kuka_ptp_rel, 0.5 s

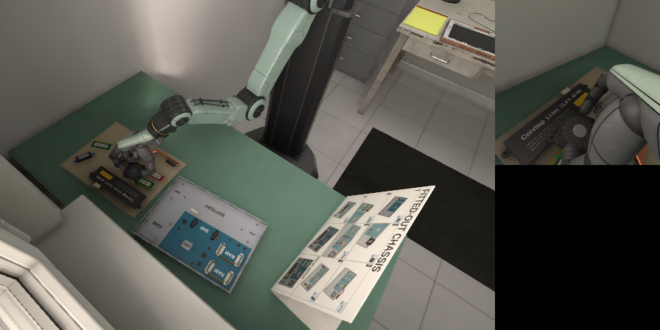R joints 15 27 97 -20 -83 60, 733 -221 66, 40 11 -91, 32 -95 2, 30, tips 22 23 132, 22 89 132, 8 54 76, -14 52 68. Torso joints 514. Base. Camera 991 291 836, -52 -24 -82, -51 86 7

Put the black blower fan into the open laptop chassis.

PTP_REL {A1 0.73, A2 4.25, A3 -8.07, A4 25.43, A5 5.94, A6 -30.85}
GRIP(15.0)
